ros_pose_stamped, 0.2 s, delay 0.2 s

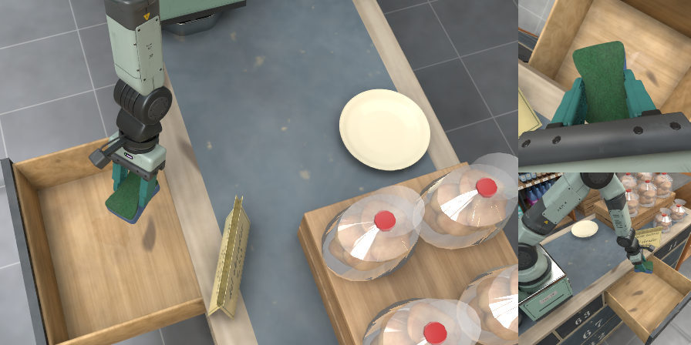R 468 -236 966, 33 -30 -90, -76 -64 -6, 49. Camera 909 -186 2013, -35 17 -92, 33 94 5
pose: {position: {x: 0.4684, y: -0.2365, z: 0.9662}, orientation: {x: 0.879, y: -0.418, z: 0.219, w: 0.068}}
gripper: {position: 0.0493}

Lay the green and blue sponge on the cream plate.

pose: {position: {x: 0.4685, y: -0.1855, z: 0.9675}, orientation: {x: 0.906, y: -0.356, z: 0.223, w: 0.054}}
gripper: {position: 0.0480}
